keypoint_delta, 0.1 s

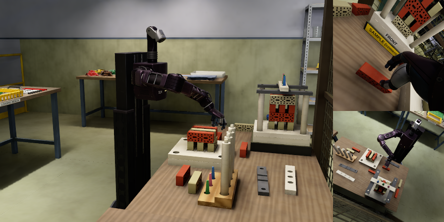R 294 497 1867, 0 100 0, 96 0 -28, 34, tips 12 16 104, 20 63 105, 5 63 106, -8 34 55, -18 33 50. Base. Camera 586, 0 21 98, 100 0 0

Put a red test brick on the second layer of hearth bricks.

R500507500493501501506501497t500495500i500505500m500505500r500500500l500500500 B500500500
